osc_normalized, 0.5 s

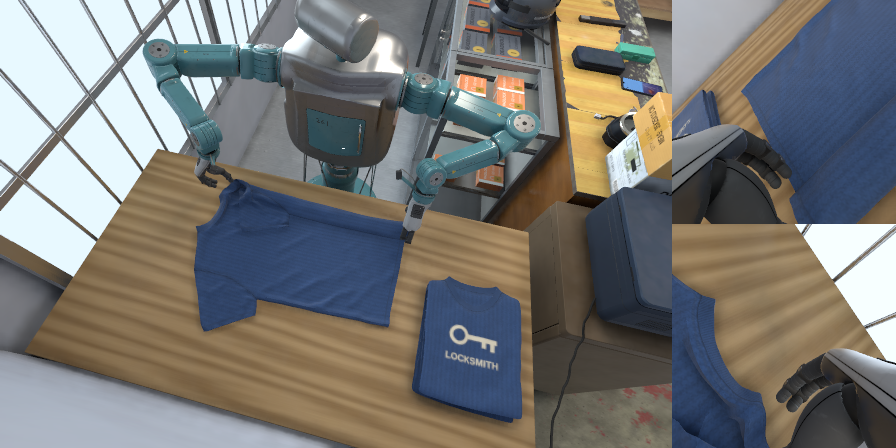R 397 -329 75, -15 40 -90, 17 -89 -43, 52, tips 15 13 124, 21 80 125, 4 81 125. L 396 304 55, -19 0 -98, -98 0 19, 53, tips 15 -13 124, 21 -81 125, 4 -80 125. Base. Camera 992 174 1045, -48 -8 -87, -24 97 4

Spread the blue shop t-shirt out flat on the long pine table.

[0.016, -0.078, 0.267, -0.112, -0.102, 0.348, -0.09, 0.000, 0.000, 0.000, 0.000, 0.000, 0.000, 0.000, 0.000, 0.000, 0.016, 0.050, 0.234, -0.006, -0.043, 0.000, -0.10, 0.000, 0.000, 0.000, 0.000, 0.000, 0.000, 0.000, 0.000, 0.000, 0.000, 0.000, 0.000]
